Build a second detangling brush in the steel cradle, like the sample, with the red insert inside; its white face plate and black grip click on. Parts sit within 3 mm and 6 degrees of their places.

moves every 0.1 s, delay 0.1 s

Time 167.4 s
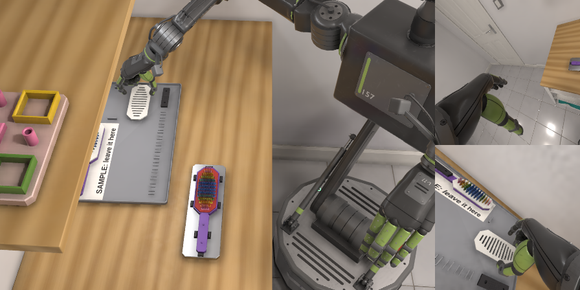C552 R439760499500600500400500504044t515507620i515587621m506544574r490540566l479539559e515695555 L570684348501600500570499572096t515512623i521394624m504394625r487393622l472396602e653670345

hold
hold
hold
hold
hold
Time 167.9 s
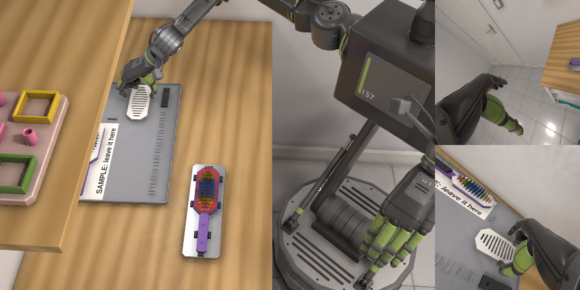C552 R439762499500600500400500504044t515507620i515587621m506544574r490540566l479539559e515695554 L570684348501600500570499572096t515512623i521394624m504394625r487393622l472396602e653670345

R501498499
R502498498
hold
R501498500
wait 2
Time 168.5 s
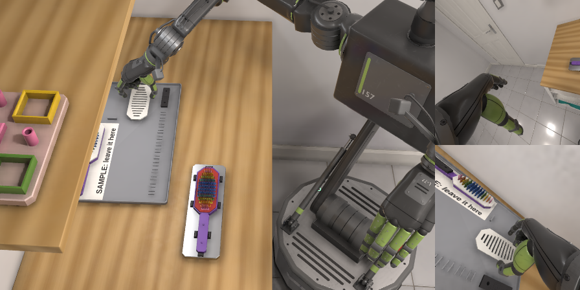C552 R439762499500600500400500504044t515507620i515587621m506544574r490540566l479539559e515695554 L570684348501600500570499572096t515512623i521394624m504394625r487393622l472396602e653670345

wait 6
R500508500
R499517500
R499517500
R501512500
